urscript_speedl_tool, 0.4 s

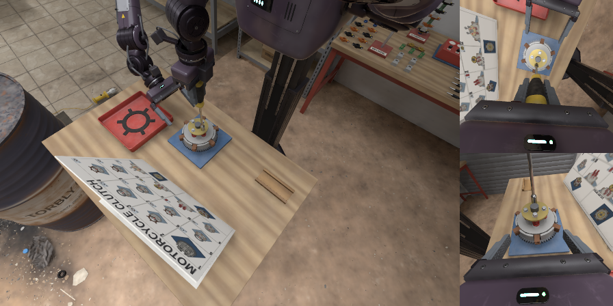R -153 603 487, 64 54 -55, -65 0 -76, 110. L -71 436 416, 0 100 0, 51 0 86, 29. Base. Camera 1539, 4 88 47, 100 -4 0

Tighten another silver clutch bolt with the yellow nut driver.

speedl(in_tool([0.000, 0.000, 0.000, 0.00, 0.00, 0.00]), a=5) # right
rq_move(1) # right
speedl(in_tool([-0.002, 0.006, 0.001, 0.01, 0.01, 2.13]), a=5) # left
rq_move(254) # left
set_base([0.000, 0.000, 0.000])
